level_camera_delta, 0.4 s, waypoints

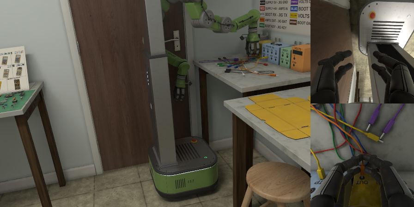R 630 418 1904, -1 100 0, -22 0 97, 0, tips 18 -2 146, 18 7 146, -18 11 145, -18 -11 145. L 95 705 1960, -24 97 -5, 19 0 -98, 50, tips 18 33 146, 18 -33 146, -18 -33 146, -18 33 146. Base. Camera 1305, -4 35 94, 99 10 0

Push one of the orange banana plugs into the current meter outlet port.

R508498501500500499500t500529480i500460470m500463475r500537475 L500500500500500500501t500500500i500500501m500500501r500500501 B500500500
